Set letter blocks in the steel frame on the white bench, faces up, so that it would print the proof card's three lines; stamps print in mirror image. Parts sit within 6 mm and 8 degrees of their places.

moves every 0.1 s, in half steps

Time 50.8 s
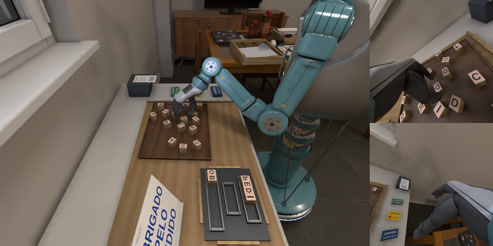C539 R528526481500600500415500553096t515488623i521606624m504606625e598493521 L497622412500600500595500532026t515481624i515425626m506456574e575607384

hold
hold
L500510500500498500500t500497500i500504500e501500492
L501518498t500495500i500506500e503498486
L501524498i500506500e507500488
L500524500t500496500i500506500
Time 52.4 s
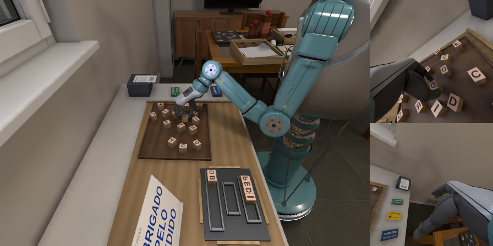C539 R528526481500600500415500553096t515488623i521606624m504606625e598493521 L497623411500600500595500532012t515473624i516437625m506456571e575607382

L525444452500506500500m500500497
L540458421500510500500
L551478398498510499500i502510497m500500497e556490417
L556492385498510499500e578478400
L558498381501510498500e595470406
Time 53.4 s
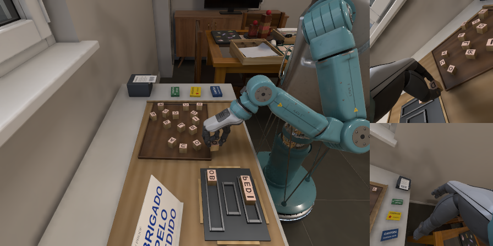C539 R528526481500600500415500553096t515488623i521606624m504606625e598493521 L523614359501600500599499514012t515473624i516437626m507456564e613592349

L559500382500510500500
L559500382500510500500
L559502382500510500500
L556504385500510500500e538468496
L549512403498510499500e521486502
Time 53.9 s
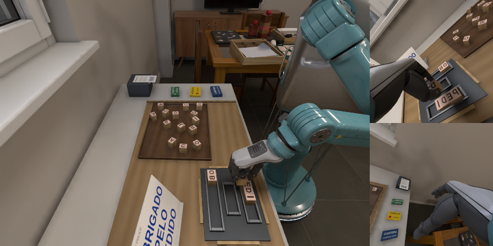C539 R528526481500600500415500553096t515488623i521606624m504606625e598493521 L538614327500600500600500505012t515473624i516437626m507456563e630579345

L537520428498510499500
L521520459
L507516483500502500500
L501508496
hold
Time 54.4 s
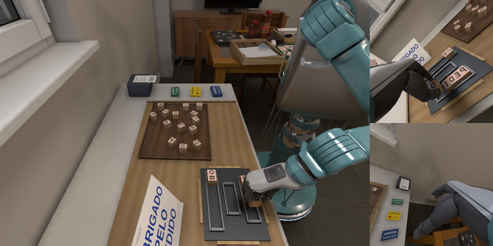C539 R528526481500600500415500553096t515488623i521606624m504606625e598493521 L543618316500600500600500500012t515473624i516437626m507456563e631578345

hold
L499506502
L497514501500502500500
L499522502
L499528504
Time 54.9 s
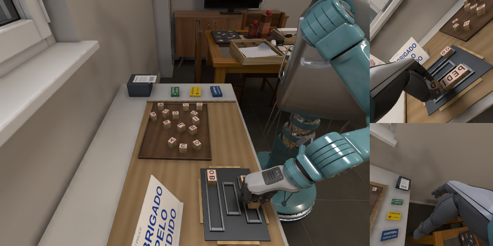C539 R528526481500600500415500553096t515488623i521606624m504606625e598493521 L543622317500600500600500500012t515473624i516437626m507456563e631578345

L499530504
L500528504
L501520503
L500514500
hold
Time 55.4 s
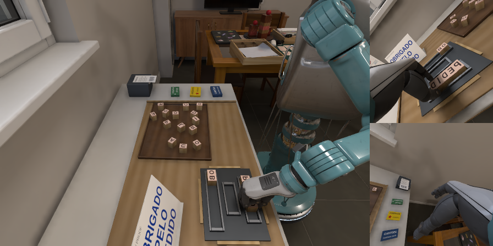C539 R528526481500600500415500553096t515488623i521606624m504606625e598493521 L543627317500600500600500500012t515473624i516437626m507456563e630581347

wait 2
Lt501495499i501505499
Lt500501500i500501500
L500502500500498500500i500499500
Lt500502500i500498500
Lt500502500i500498500
L500498500t500503500i500497500
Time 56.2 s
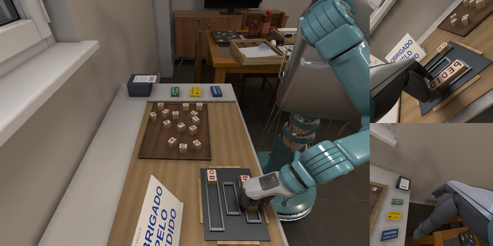C539 R528526481500600500415500553096t515488623i521606624m504606625e598493521 L543627317500600500600500500016t515476624i516435626m507456563e630581347

L499492502t500508500i500490500m500501504
L499482504t500506500m500500506
L492466514t500503500i499493499m500500506
L484452530m500500506
L467456558m500500505
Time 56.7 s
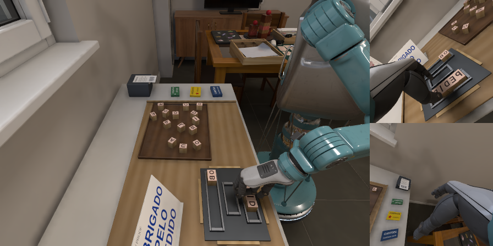C539 R528526481500600500415500553096t515488623i521606624m504606625e598493521 L541619322500600500600500501025t515481624i515425625m507457571e631579346

L452472584501498498500
L444488605
L440496610502498501500e450544513
L439498611
L439498611500498500500m500500501
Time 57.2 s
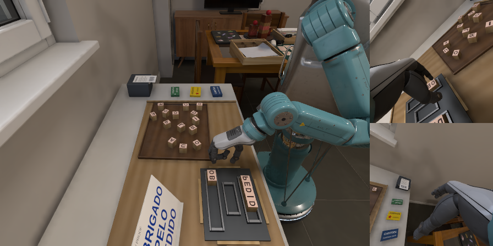C539 R528526481500600500415500553096t515488623i521606624m504606625e598493521 L526617350501600500600499502025t515481624i515425625m507456574e620588347

L438500613500498500500
L438500613
L439500611500498500500
L440500610
L439500611502498501500
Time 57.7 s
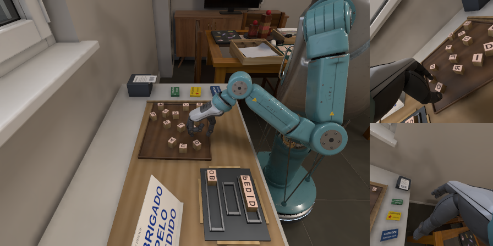C539 R528526481500600500415500553096t515488623i521606624m504606625e598493521 L511617377501600500600499504025t515481624i515425625m507456574e596599354

L439500611502498501500
L439500611
L441500612500498500500
L441502612
L443506607
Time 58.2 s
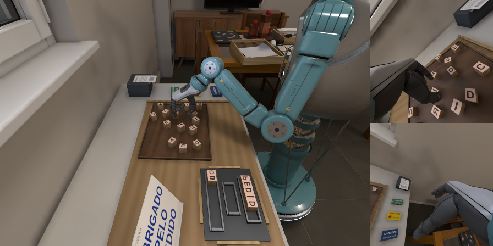C539 R528526481500600500415500553096t515488623i521606624m504606625e598493521 L495617407501600500600499506025t515481624i515425625m507456574e572604371

L453516587
L466524564502498501500
L482522536
L494516515
L499508502
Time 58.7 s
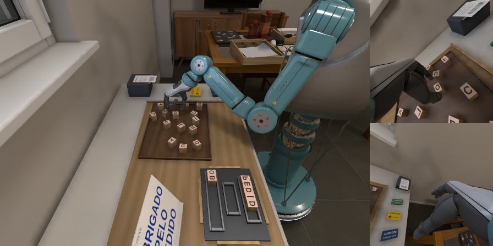C539 R528526481500600500415500553096t515488623i521606624m504606625e598493521 L487622421501600500600499507025t515481624i515425625m507456574e564603383

L501504498
hold
hold
L501508498t500497500i500502500
L501518498t500495500i500504500
L500524500499502502500
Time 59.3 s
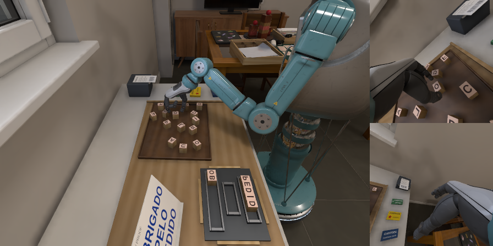C539 R528526481500600500415500553096t515488623i521606624m504606625e598493521 L487623421501600501600499507024t515480624i515426625m507456574e566604382

L500524500t500496500i500504500
L500516500t500496500i500504500
L500508500i500504500
Lt500496500i500504500
Lt500496500i500504500
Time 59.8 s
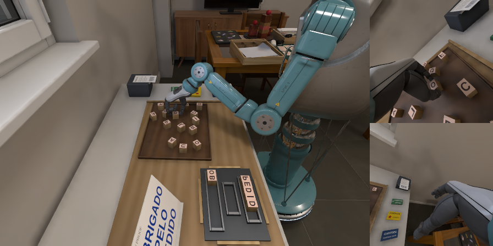C539 R528526481500600500415500553096t515488623i521606624m504606625e598493521 L487627421500600500600500506014t515474624i515432625m507456574e567604381

Lt500496500i500504500
Lt500501500i500499500
L500494500t500497499i501503499m500500499
L501484498t500493498i501507498m500500497
L502464494t500491498i501509498
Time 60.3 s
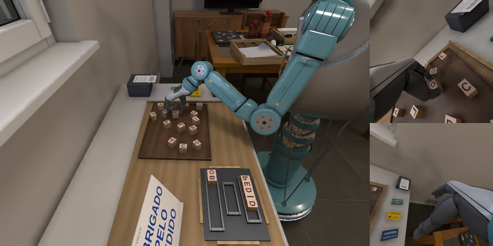C539 R528526481500600500415500553096t515488623i521606624m504606625e598493521 L488625421500600500600500506011t515471624i515434625m507456573e567604381

L507448488m500500497
L519444462t501492498m500500497
L533452433m500500497
L546472411500502500500m500500497
L554490396m500500497
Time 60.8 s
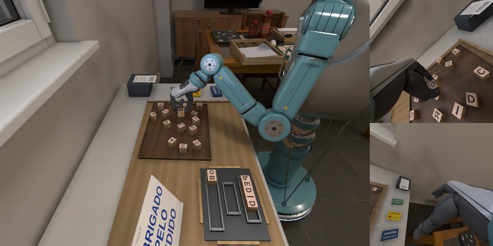C539 R528526481500600500415500553096t515488623i521606624m504606625e598493521 L496614405499600501600501505010t515471624i515434625m507456568e570603373

L556498391498502499500
L557500389498502499500m500500497
L557500389
L558500390500502500500m500500497
L556500391
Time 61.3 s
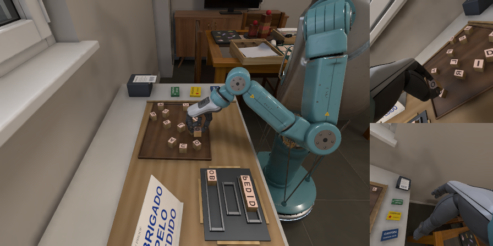C539 R528526481500600500415500553096t515488623i521606624m504606625e598493521 L509614379499600501600501504010t515471624i515434625m507456565e593599355

L556502391
L557502389498500499500m500499499
L557500389498502499500e581464480
L557500389e572464485
L557502389e565462487
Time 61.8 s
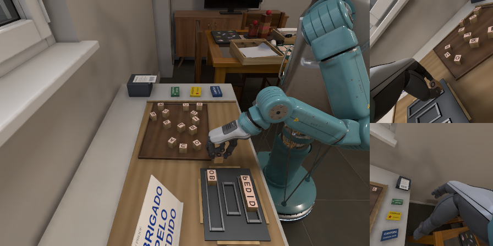C539 R528526481500600500415500553096t515488623i521606624m504606625e598493521 L524614349499600500600501502011t515471624i515434625m507455563e616590348

L557500389500502500500e556460488
L556500391e546460488
L557502393e536466491
L554506396498502499500
L544514414
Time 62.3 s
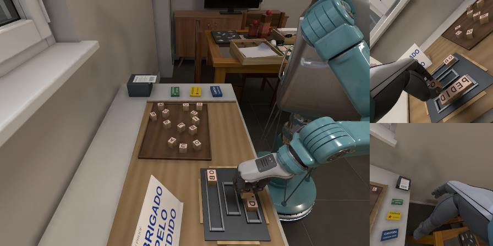C539 R528526481500600500415500553096t515488623i521606624m504606625e598493521 L540615318499600500600501500011t515471624i515434625m507455563e628580345

L531520437
L518520466
L507514488
hold
L500502500
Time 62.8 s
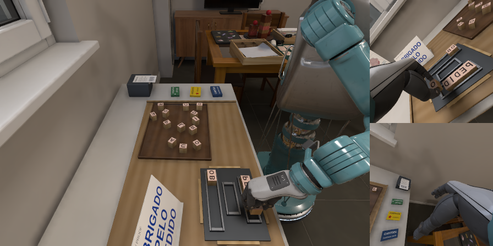C539 R528526481500600500415500553096t515488623i521606624m504606625e598493521 L543618311499600500600501500011t515471624i515434625m507455563e629579344

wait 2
L503506499503502499500
L503512499503504499500
L502520501502504501500
L500526504
L500530504
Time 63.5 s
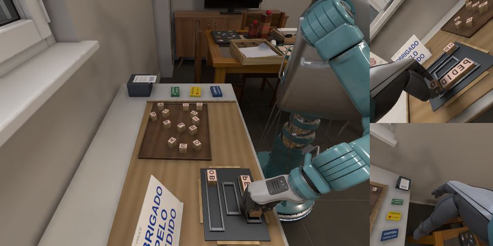C539 R528526481500600500415500553096t515488623i521606624m504606625e598493521 L544622312499600501600501498011t515471624i515434625m507455563e628580345

L501530503
L500522500
L500514500
hold
L500502500
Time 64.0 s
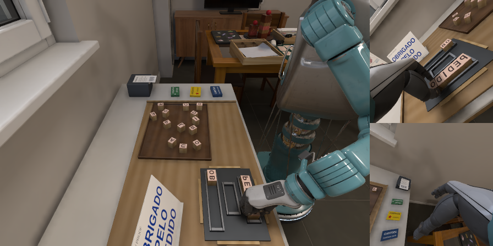C539 R528526481500600500415500553096t515488623i521606624m504606625e598493521 L544627312499600501600501498011t515471624i515434625m507455563e628582346

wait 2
Lt501496499i501504499
L500502500500498500500t500499500i500501500
Lt500501500i500499500
Lt500502500i500498500
L500502500501500498500t500502500i500498500
L500500500t500503500i500497500
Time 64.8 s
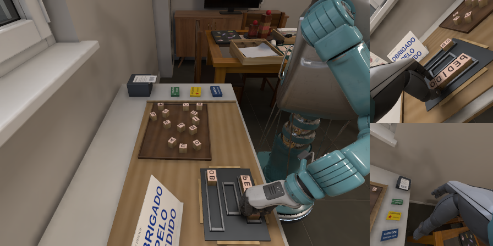C539 R528526481500600500415500553096t515488623i521606624m504606625e598493521 L544627312500600501600500499014t515473624i515432625m507455563e628582346

L500492500t500507500i500493500m500501504
L497482501t500507500i500494500m500502507
L491466512500496500500t500506500m500502508
L481454527500490500500m499500506
L464458554500486500500m499499505e491512505
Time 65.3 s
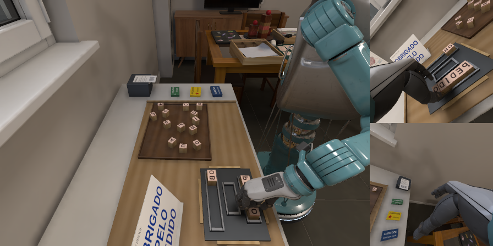C539 R528526481500600500415500553096t515488623i521606624m504606625e598493521 L542621315500600501600500502024t515480624i515426625m507457571e628581345

L447470576500484500500e477526510
L434486592500482500500e463536513
L429494599500482500500e449542514
L430500601500482500500e437548518
L430500601500482500500e427548523
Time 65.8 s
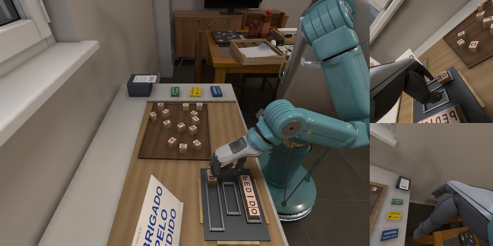C539 R528526481500600500415500553096t515488623i521606624m504606625e598493521 L525617338500600501598499518025t515481624i515425625m506456574e617590349

L428500601500482500500
L428498601500482500500
L430500601500482500500
L430500601500484500500
L428500601500484500500
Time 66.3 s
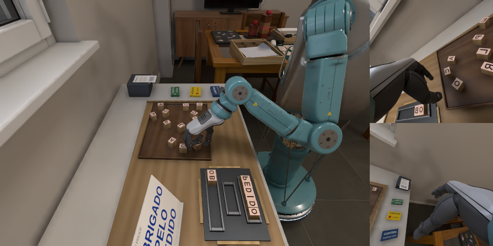C539 R528526481500600500415500553096t515488623i521606624m504606625e598493521 L509617363500600501595499532025t515481624i515425625m506456574e593601358

L428500601500482500500
L428500601499482502500
L430500601499484502500
L433502600500484500500
L435506595500484500500
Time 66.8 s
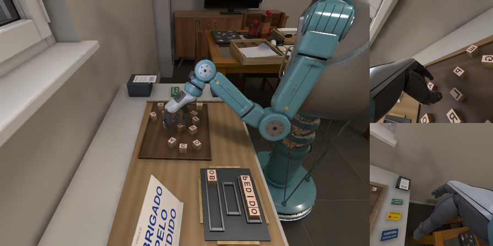C539 R528526481500600500415500553096t515488623i521606624m504606625e598493521 L488617392500600500587500549025t515481624i515425625m506456574e568604377

L446516578502484501500
L461524556502484501500
L479524531
L493516512499496502500
hold
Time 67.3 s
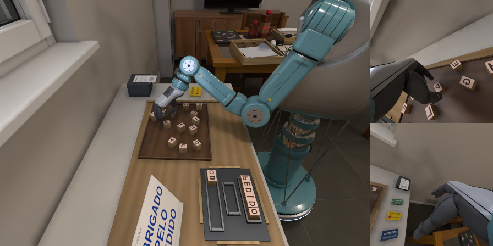C539 R528526481500600500415500553096t515488623i521606624m504606625e598493521 L479622405500600500582500557025t515481624i515425625m506456574e560602389

hold
hold
hold
hold
L501510498500502500500t500495500i500504500
L501520498
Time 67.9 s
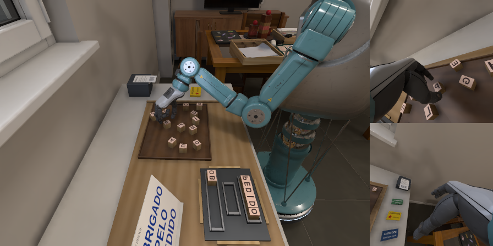C539 R528526481500600500415500553096t515488623i521606624m504606625e598493521 L479623405500600500582500557022t515479624i515427625m506456574e561602389

L501524498i500504500
L500524500t500496500i500504500
L500516500t500497500i500504500
L500508500t500497500i500504500
Lt500497500i500504500
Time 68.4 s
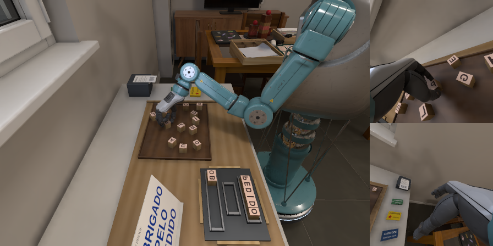C539 R528526481500600500415500553096t515488623i521606624m504606625e598493521 L479628405500600500582500557015t515474624i516432625m506456574e562603389

Lt500497500i500504500
Lt500496500i500504500
Lt500501500i500501500
L500492500t500497499i500504499m500500499
L500482500501502498500t501493498i501508498m500500497
L504462495501504498500t501491498i501508498
L511446483500508500500t501491498i501509498m500500497
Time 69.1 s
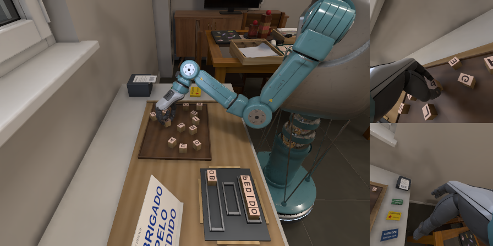C539 R528526481500600500415500553096t515488623i521606624m504606625e598493521 L479625405501600500583499556011t515472624i516435625m506456572e561603389

L530444456500514500500m500500497
L549456431500520500500t500491498m500500497e532506429
L563476411500522500500m500500497e559506411
L572492399500522500500m500500497
L576498394500522500500
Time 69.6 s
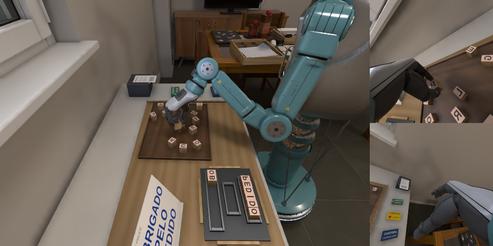C539 R528526481500600500415500553096t515488623i521606624m504606625e598493521 L493614386500600501591500541011t515472624i516435625m506456567e573604371

L576500394501522498500m500500497
L574500394499522497500
L574500394498520499500m500500497
L576500394500520500500
L576500394500522500500
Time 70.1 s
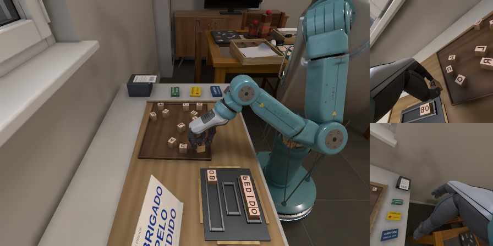C539 R528526481500600500415500553096t515488623i521606624m504606625e598493521 L513614358500600500598500522011t515472624i516435625m506456563e600598354

L574502394500522500500
L573504397500520500500
L562512415500520500500
L545520436500520500500
L525522463498514499500
